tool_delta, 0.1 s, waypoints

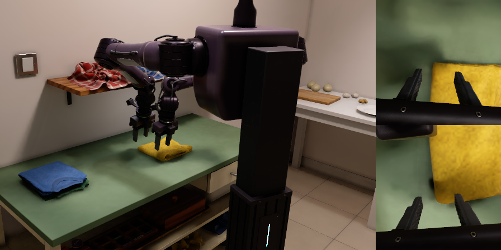R -84 630 1528, -12 97 20, 69 -6 72, 52. L -191 632 1625, -14 94 31, 69 -14 71, 52. Base. Camera 1492, 1 33 94, 100 -4 0

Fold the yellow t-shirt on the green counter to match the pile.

R500500502498499499500 L499500502499500501500 B500500500
